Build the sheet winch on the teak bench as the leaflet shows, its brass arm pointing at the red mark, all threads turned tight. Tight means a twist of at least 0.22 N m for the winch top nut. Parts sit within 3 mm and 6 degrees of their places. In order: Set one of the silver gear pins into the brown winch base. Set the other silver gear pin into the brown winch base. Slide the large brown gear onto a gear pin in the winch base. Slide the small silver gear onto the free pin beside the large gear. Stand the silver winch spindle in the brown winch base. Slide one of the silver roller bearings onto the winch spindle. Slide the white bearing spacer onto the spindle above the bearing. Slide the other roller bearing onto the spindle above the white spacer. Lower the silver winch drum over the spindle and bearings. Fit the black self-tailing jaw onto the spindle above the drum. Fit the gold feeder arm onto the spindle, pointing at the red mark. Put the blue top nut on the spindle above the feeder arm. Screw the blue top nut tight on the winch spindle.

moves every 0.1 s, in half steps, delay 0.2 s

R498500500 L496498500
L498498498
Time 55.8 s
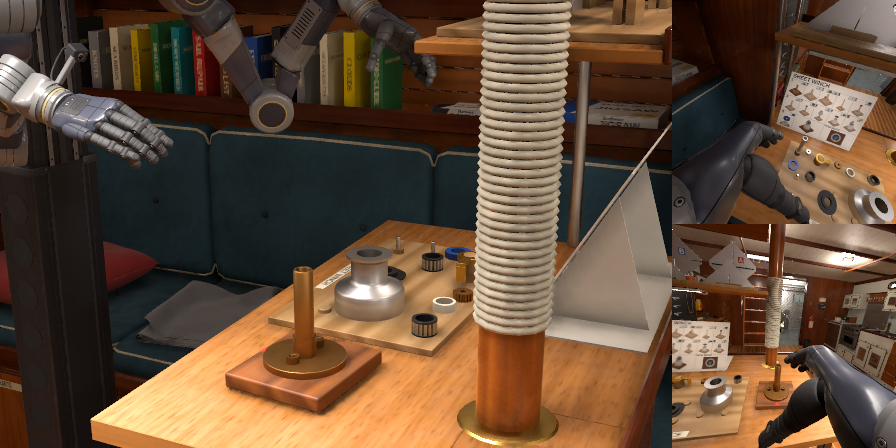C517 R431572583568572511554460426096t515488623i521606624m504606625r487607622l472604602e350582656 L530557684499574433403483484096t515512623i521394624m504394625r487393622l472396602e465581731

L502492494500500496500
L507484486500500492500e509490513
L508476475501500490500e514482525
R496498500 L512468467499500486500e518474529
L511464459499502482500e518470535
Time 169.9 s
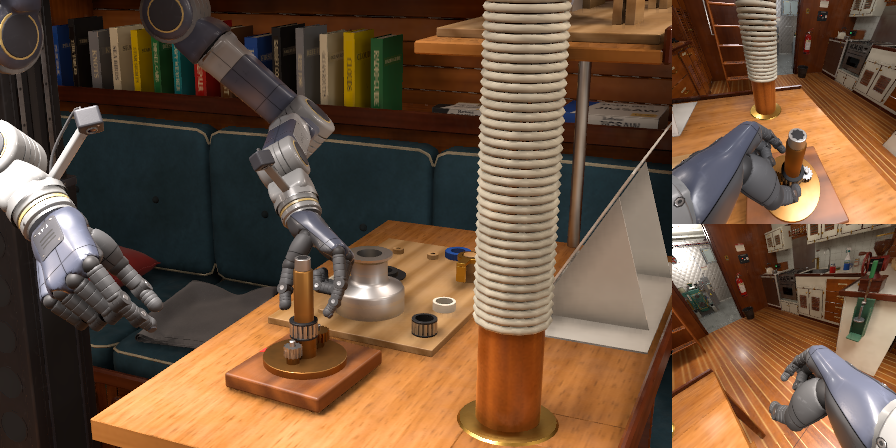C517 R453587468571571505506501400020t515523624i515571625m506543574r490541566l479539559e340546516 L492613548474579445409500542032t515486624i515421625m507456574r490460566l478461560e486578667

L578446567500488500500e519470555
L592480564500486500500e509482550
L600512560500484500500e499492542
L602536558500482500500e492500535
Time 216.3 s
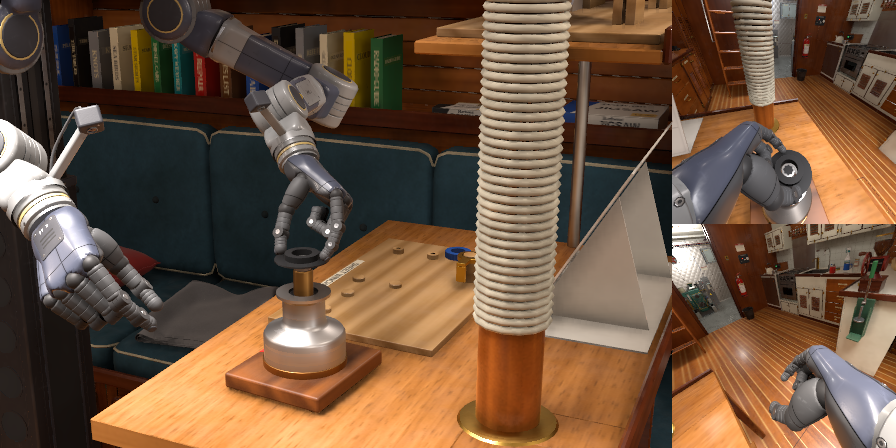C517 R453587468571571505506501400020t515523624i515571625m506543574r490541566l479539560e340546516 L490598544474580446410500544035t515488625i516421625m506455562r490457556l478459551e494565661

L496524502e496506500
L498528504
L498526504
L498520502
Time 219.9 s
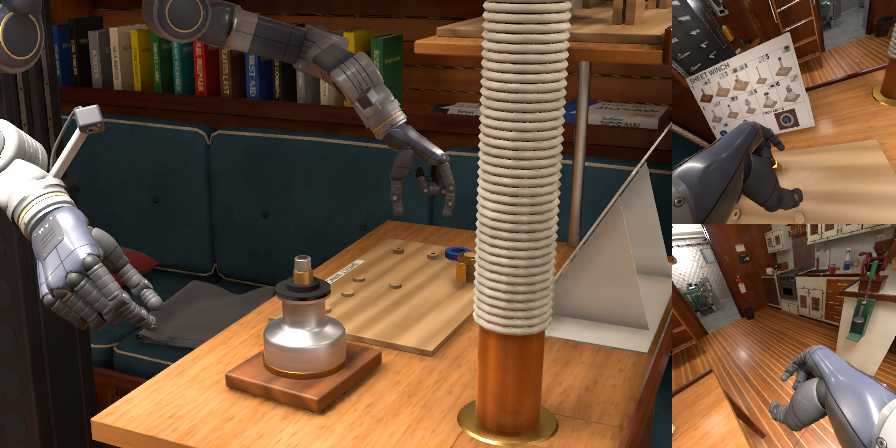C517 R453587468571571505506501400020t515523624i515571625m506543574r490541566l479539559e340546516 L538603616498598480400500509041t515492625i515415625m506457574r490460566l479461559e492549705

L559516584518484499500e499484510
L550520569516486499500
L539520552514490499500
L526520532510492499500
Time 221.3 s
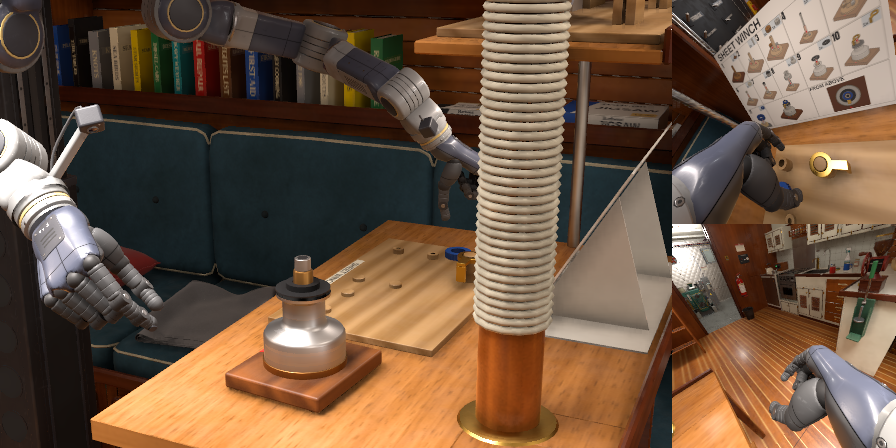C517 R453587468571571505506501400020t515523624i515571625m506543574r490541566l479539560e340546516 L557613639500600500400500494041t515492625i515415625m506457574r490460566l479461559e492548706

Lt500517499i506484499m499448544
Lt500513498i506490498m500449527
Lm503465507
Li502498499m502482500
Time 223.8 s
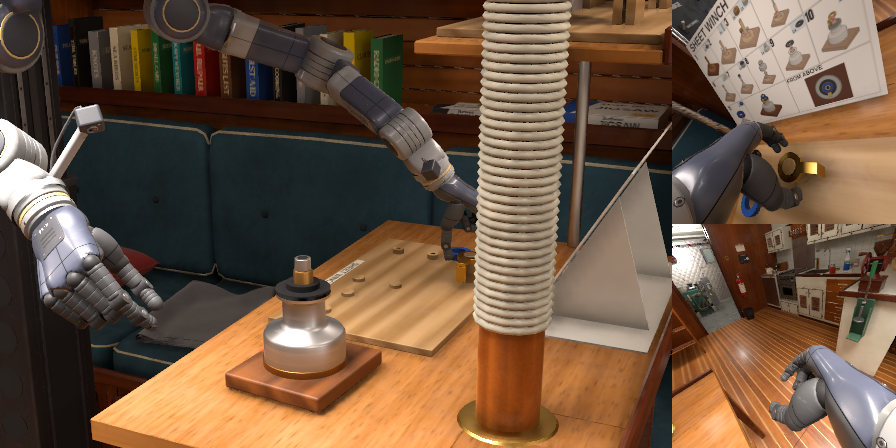C517 R453587468571571505506501400020t515523624i515571625m506543574r490541566l479539559e340546516 L557629630500600500400500494062t515490625i523412626m506415625r490460566l479461559e494556696

Lt500496500i500501500m500503500r500500499
Lt501489499i500503500m500506499r500500497l500500498
Lt500499500i500500499m500501500r500500499l500500501
Lt500499500i500502500m500503500r500500501l500500501
Lt500497500i500505500m500504500
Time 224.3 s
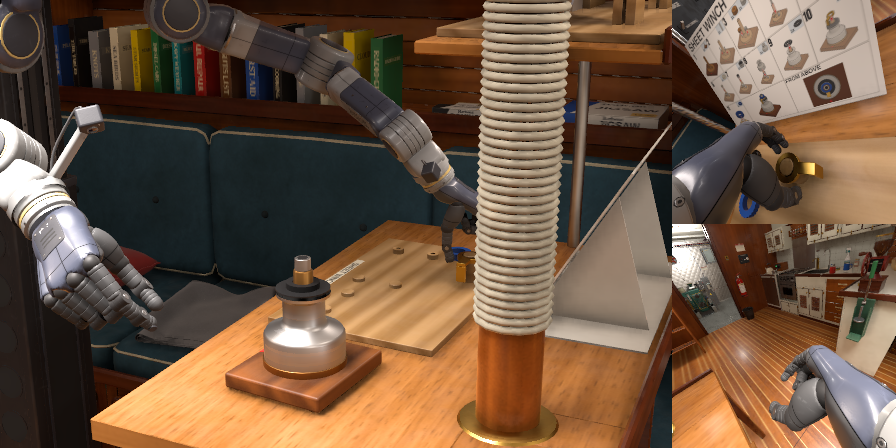C517 R453587468571571505506501400020t515523624i515571625m506543574r490541566l479539559e340546516 L557629630500600500400500494052t515484624i523416626m506419625r490460565l479461558e494556696

Lt500496500m500505500
Lt500496500i500505500m500505500
Lt500496500i500505500m500505500
Li500505500m500505500
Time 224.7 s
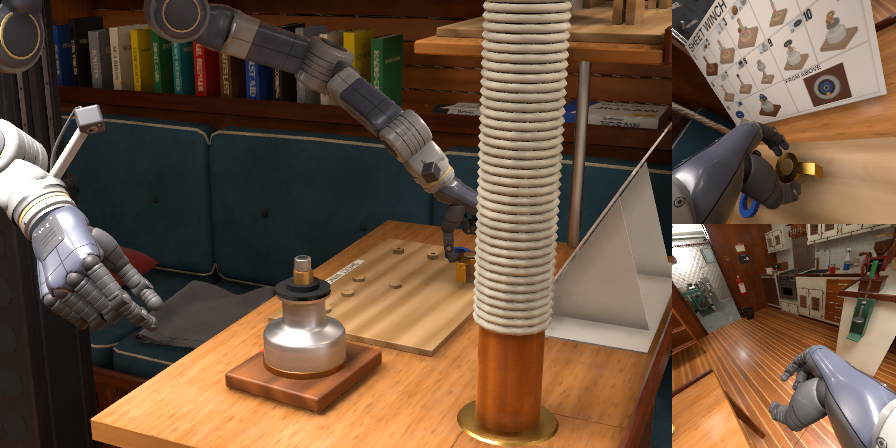C517 R453587468571571505506501400020t515523624i515571625m506543574r490541566l479539560e340546516 L557629630500600500400500494046t515482624i523421626m506423625r490460566l479461560e494556696

Lt500496500i500505500m500505500
Lt500501500i500506500m500502500
Li500506500m500499500
Li500506500m500499500
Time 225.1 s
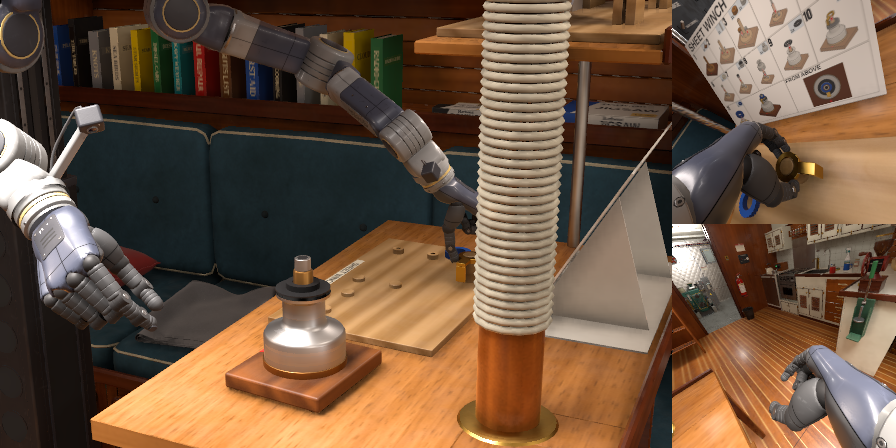C517 R453587468571571505506501400020t515523624i515571625m506543574r490541566l479539559e340546516 L557629630500600500400500494038t515480625i523426626m506427626r490460566l479461560e494556696

Lt500492499i500502499m500503499r500500499l500500499
Lt501485498i500503499m500507499r500500497l500500497
Lt501489498i500501499m500505499l501500497
Li499504499r500500497
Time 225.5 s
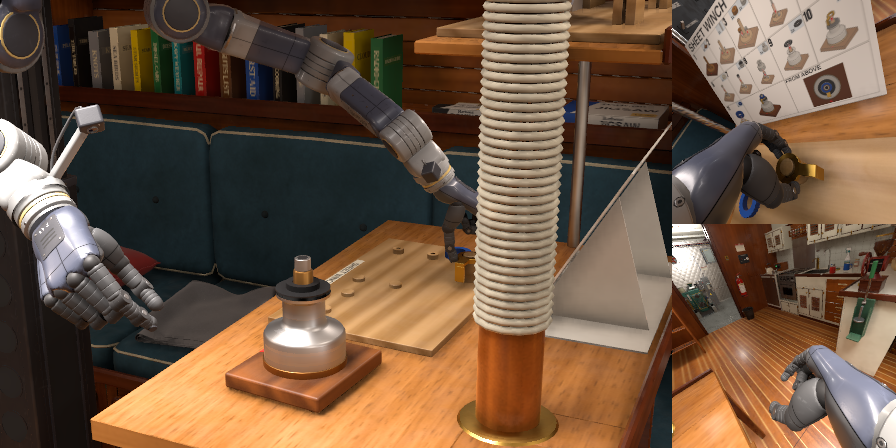C517 R453587468571571505506501400020t515523624i515571625m506543574r490541566l479539559e340546516 L557629630500600500400500494037t515481624i524429626m506428625r490460566l479461559e494556696

Lt501490498i499506499m500505498r500500497l501499497
Lt501488498m500506498
Lr500500497
Li499506499r500500497l500500498
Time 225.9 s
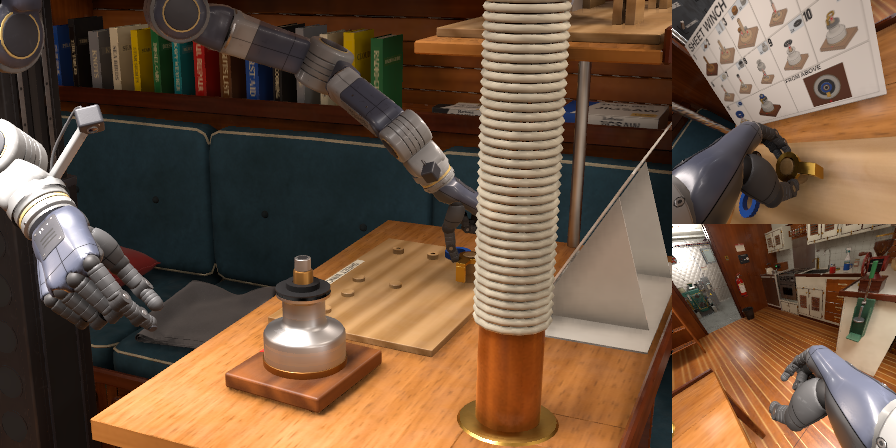C517 R453587468571571505506501400020t515523624i515571625m506543574r490541566l479539559e340546516 L557629630500600500400500494036t515479624i524428625m506429625r490460562l479460556e494556696

L498496502t501487498l500500498
L500486502i499507498r500499497l500500498
L498474500m500506498l500499498
L492456493500508498500t501486497
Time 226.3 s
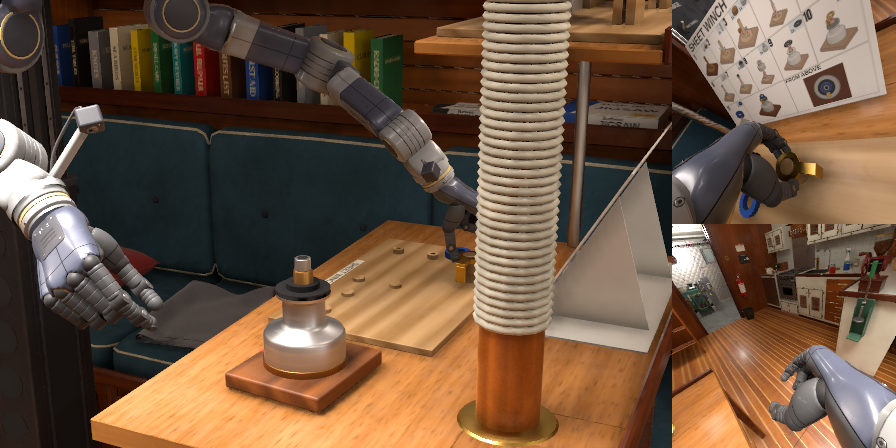C517 R453587468571571505506501400020t515523624i515571625m506543574r490541566l479539559e340546516 L557628630500600500400500494035t515479624i524428625m506429625r490460558l479460553e494555696

L483440481500518500500t501485497i499507499m500507498r499499499e507468514
L466428462500526500500t501483496i499508499l500499499e511460509
L452424443498534500500r500498499e512458503
L444428431500538500500
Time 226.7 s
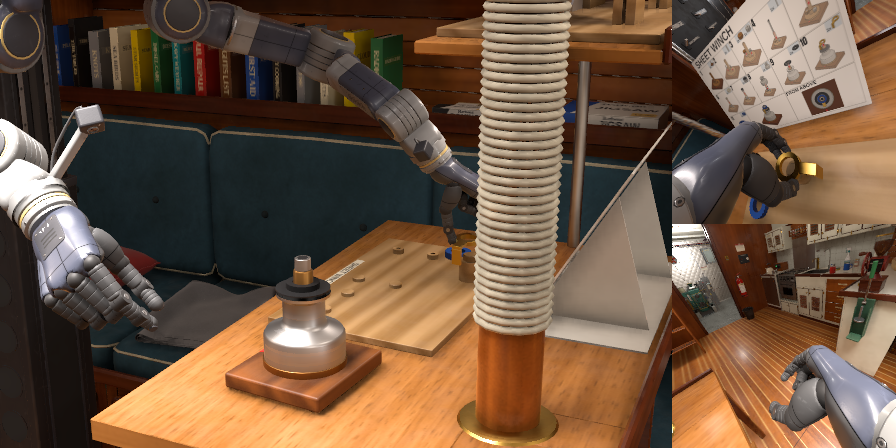C517 R453587468571571505506501400020t515523624i515571625m506543574r490541566l479539559e340546516 L554616625500600500400500506035t515479624i524429625m506429625r490459557l478459551e495549698

L441432426500540500500i499509498
L439436424500540502500e517468477
L437440424500540502500e518466471
L435444422498538500500e518470465
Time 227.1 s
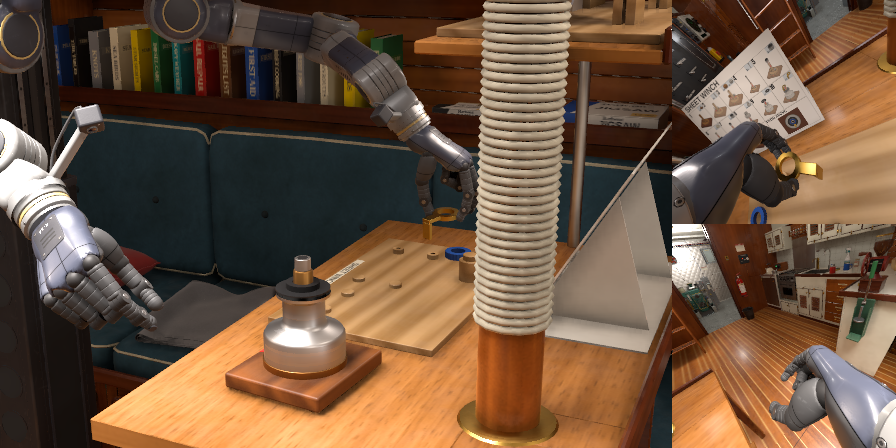C517 R453587468571571505506501400020t515523624i515571625m506543574r490541566l479539560e340546516 L541601609500600500406500535035t515478624i524429626m506429625r490457556l478458551e498542696

L435448420498538500500e517474459
L435450420500540500500e517474453
L435454418500542500500e515482449
L433460416498540500500e512486443
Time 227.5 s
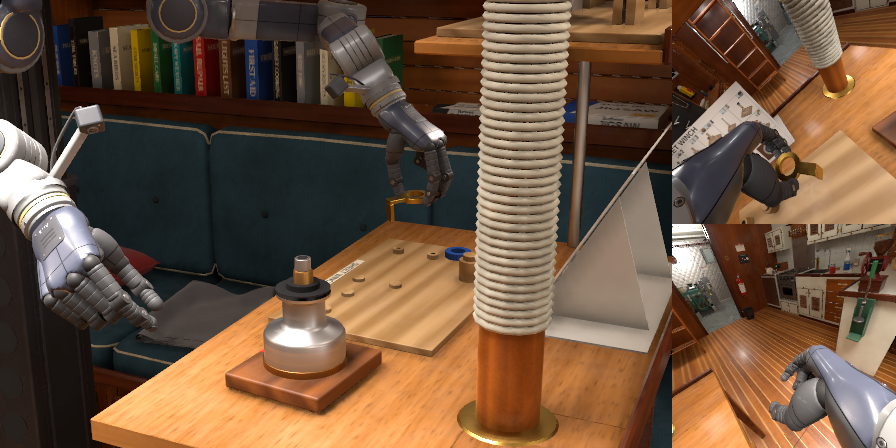C517 R453587468571571505506501400020t515523624i515571625m506543574r490541566l479539559e340546516 L527589591500600500421500561035t515478624i524429626m506429625r490457556l478458551e502535687

L433466416498540500500e510484439
L433470416500542500500e508488431
L431474414500542500500e506490428
L431482414498540500500e499498422
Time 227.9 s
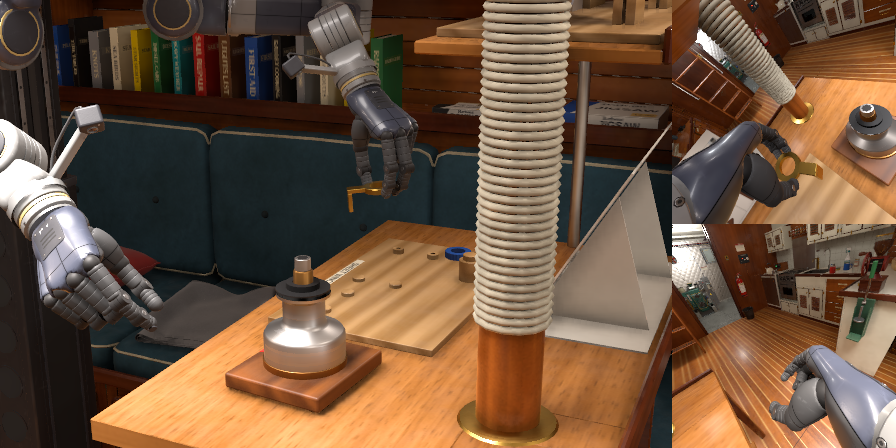C517 R453587468571571505506501400020t515523624i515571625m506543574r490541566l479539559e340545516 L512582572501600500444500583035t515478624i524429626m506429625r490457556l478458551e504532673

L433490414498540502500e495504422
L435510418500542500500e489516421
L439530428500540500500e485528427
L455540447498530500500e485530445
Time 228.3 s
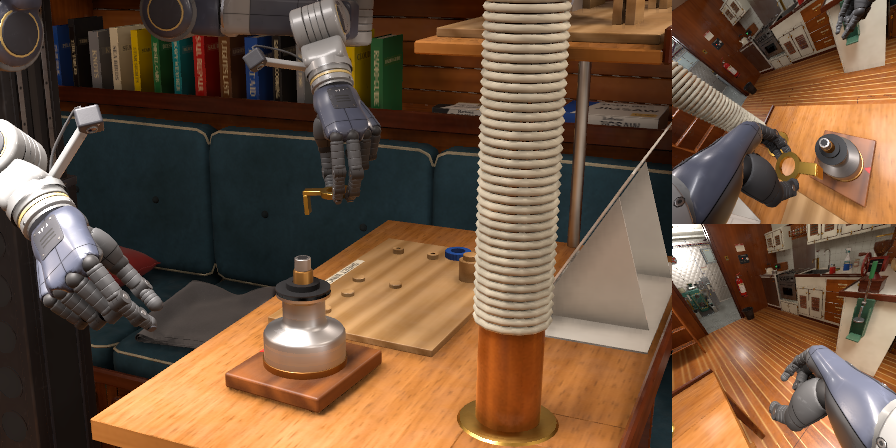C517 R453587468571571505506501400020t515523624i515571625m506543574r490541566l479539559e340546516 L497581552500600501473500596035t515478624i524429626m506429625r490457556l478458551e503533655

L472552468498520500500e488532467
L487546487498512500500
L494536498498506500500
L498526502
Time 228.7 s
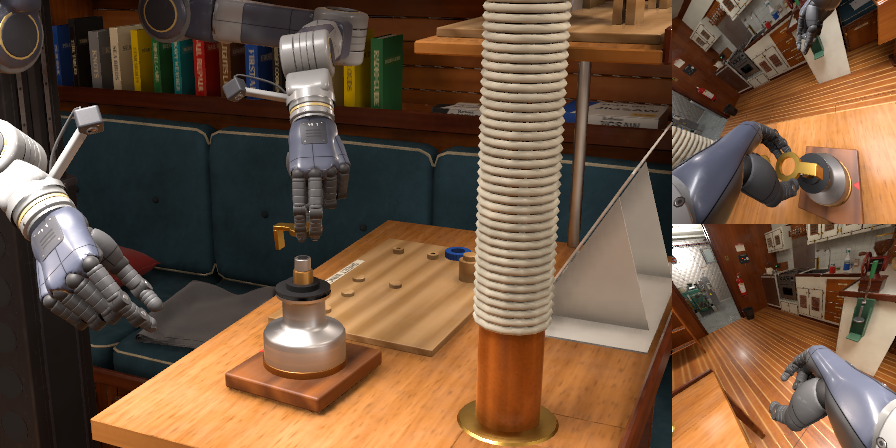C517 R453587468571571505506501400020t515523624i515571625m506543574r490541566l479539559e340546516 L490591543500600500491500600035t515478624i524429626m506429625r490457556l478458551e501538647

L498518502
L498508502
hold
hold
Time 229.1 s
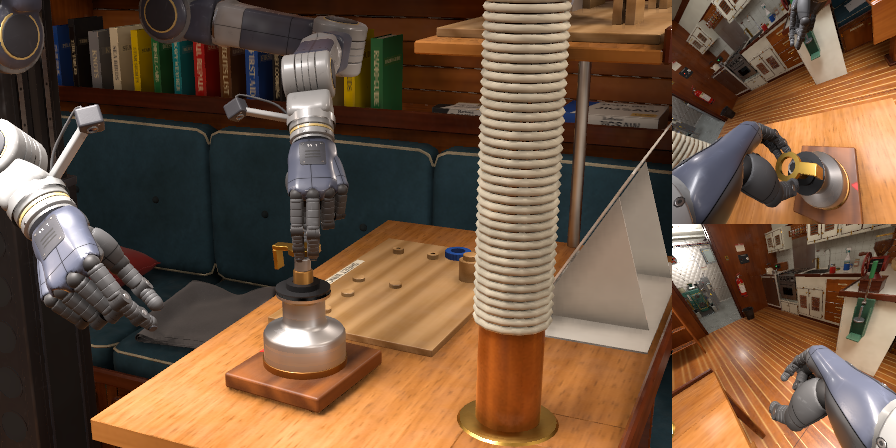C517 R453587468571571505506501400020t515523624i515571625m506543574r490541566l479539559e340546516 L490595543500600500492500600035t515478624i524429626m506429625r490457556l478458551e500541647

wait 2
L500496504500502500500
hold
L498496504
L498498504
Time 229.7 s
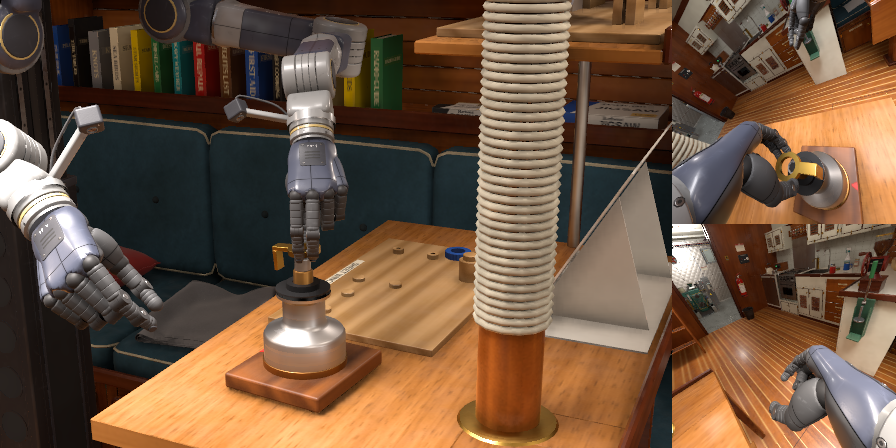C517 R453587468571571505506501400020t515523624i515571625m506543574r490541566l479539559e340546516 L490595543500600500492500600035t515478624i524429626m506429625r490457556l478458551e500541647

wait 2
L496498504500498500500
L492500504502496500500
L494506502
L496512502t502484496
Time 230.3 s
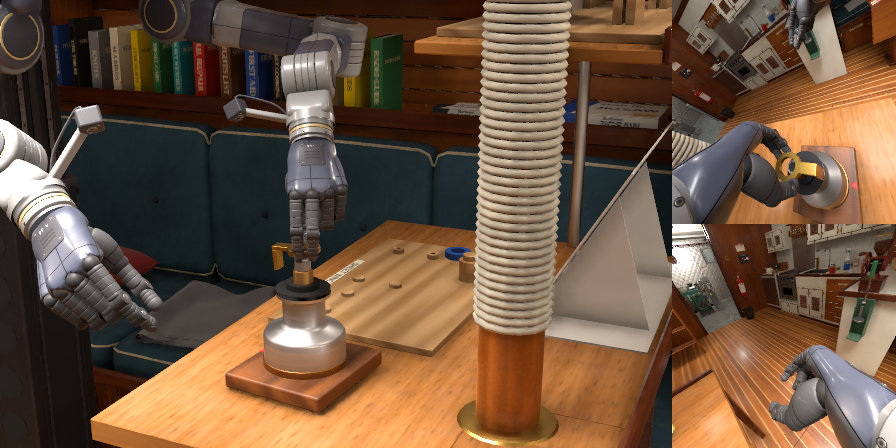C517 R453587468571571505506501400020t515523624i515571625m506543574r490541566l479539560e340546516 L489595543500600500491500600035t515478624i524429626m506429625r490457556l478458551e500541647

L498518504
L498518504
L500518502
L498520502e498504496
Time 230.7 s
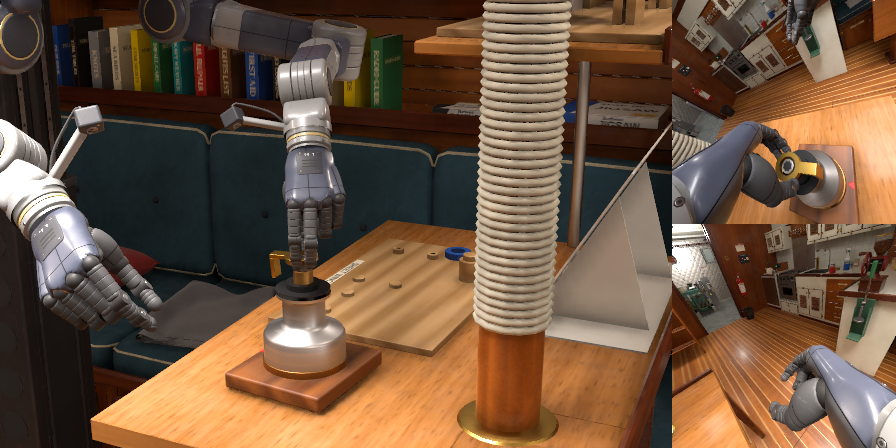C517 R453587468571571505506501400020t515523624i515571625m506543574r490541566l479539559e340546516 L489599543500600501491499600035t515478624i524429626m506429625r490457556l478458551e500543646

L498520504
L498516504
L498512504
L498506504
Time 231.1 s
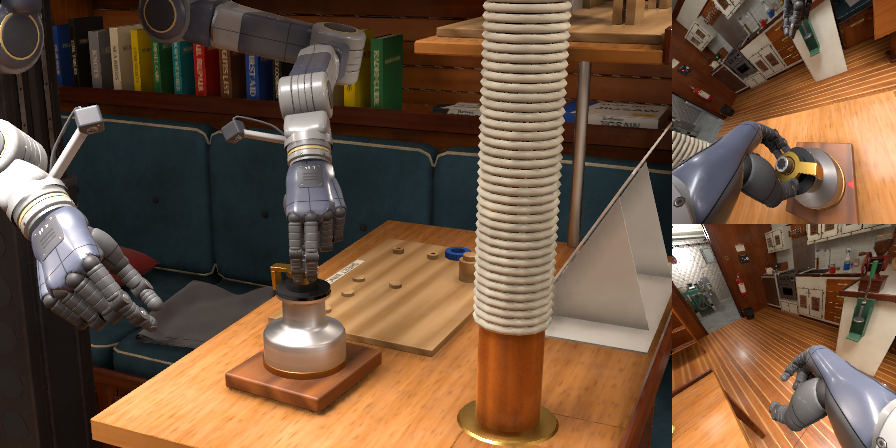C517 R453587468571571505506501400020t515523624i515571625m506543574r490541566l479539559e340546516 L489604543500600501491499600035t515478624i524428626m506429625r490457556l478458551e499545646

hold
L496502504
hold
hold
L498502504t501492499i499505499m500504499
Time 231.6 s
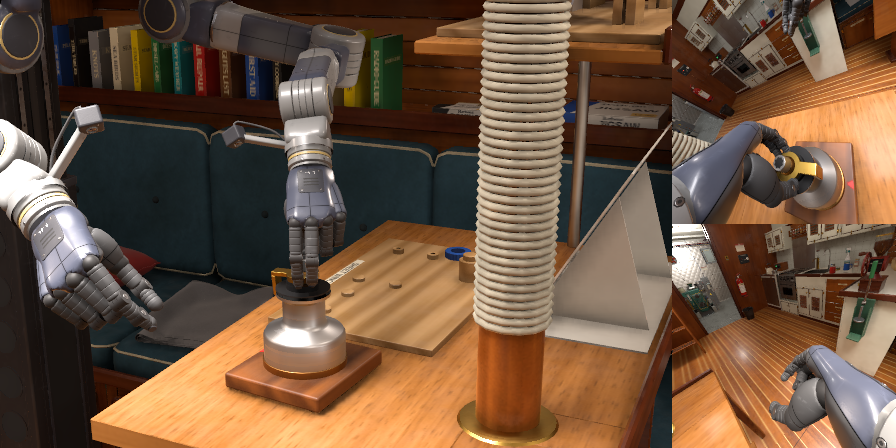C517 R453587468571571505506501400020t515523624i515571625m506543574r490541566l479539559e340546516 L489604543501600500491500600035t515478624i524429626m506429625r490457556l478458551e499545646

Lt500499500i500500501m500500501
Lt500501500i500498500m500498500
Lt500502500i500497500m500497500
Lt500503500i500496499m500496500
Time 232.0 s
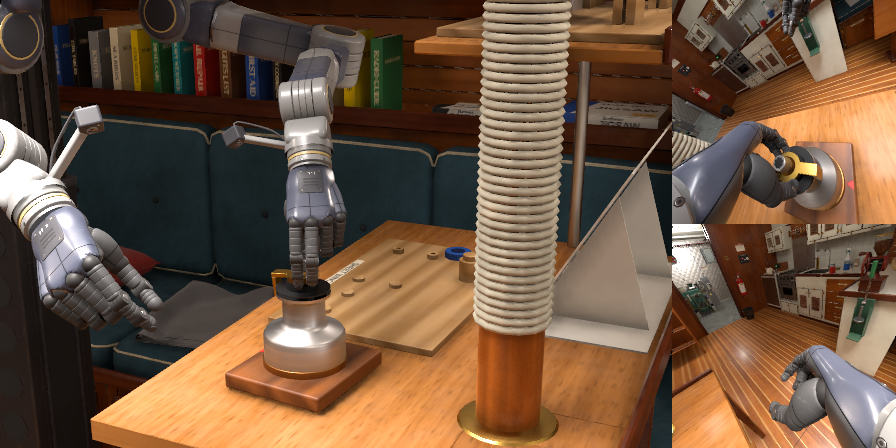C517 R453587468571571505506501400020t515523624i515571625m506543574r490541566l479539559e340546516 L489604543501600500491500600037t515480624i524427626m506428625r490457556l478458551e499545646

Lt500508500i500491500m500491501r500501502l500501501
Lt500508500i500491500m500490501r500503503l501503503
Lm500493501r500502506l500501504
Li500498500r500501504l500501503
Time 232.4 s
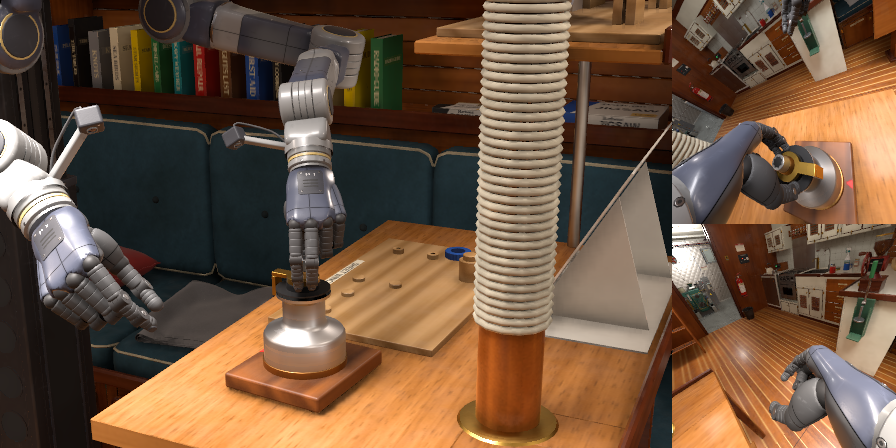C517 R453587468571571505506501400020t515523624i515571625m506543574r490541566l479539559e340546516 L489605543500600501491499600052t515487624i524419626m506420625r490459558l478459552e499545646

Lr500500503l500501506
Lr500500502
hold
Lr500500502
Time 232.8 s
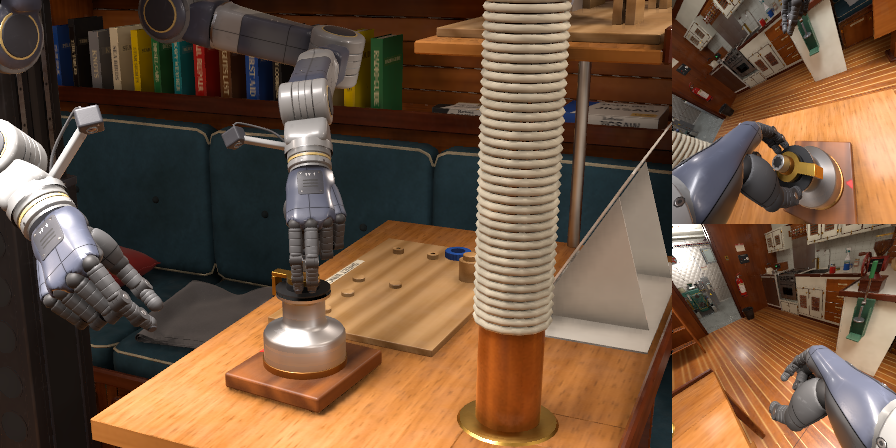C517 R453587468571571505506501400020t515523624i515571625m506543574r490541566l479539559e340546516 L489605543500600501491499600057t515489624i524417626m506417626r491460562l478461558e499545646

L498496502r500500502
hold
Lr500500502
hold
hold
